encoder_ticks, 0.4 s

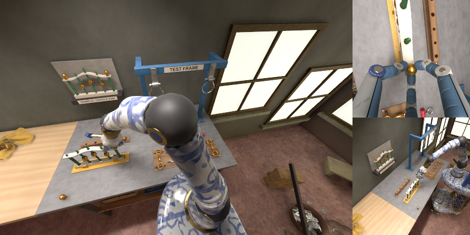R joints -45 19 -1 109 11 27 71, 412 403 167, 25 34 -91, 81 -59 1, 16, tips 0 -16 145, 14 8 146, -14 9 145. Torso joints 503. Base. Camera 2 160 727, 68 -18 -71, -24 -97 2
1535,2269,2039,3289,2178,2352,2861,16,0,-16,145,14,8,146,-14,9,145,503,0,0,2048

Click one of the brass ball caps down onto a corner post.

1532,2263,2035,3285,2176,2361,2863,2,0,-4,140,-2,-1,137,1,1,137,503,0,0,2048
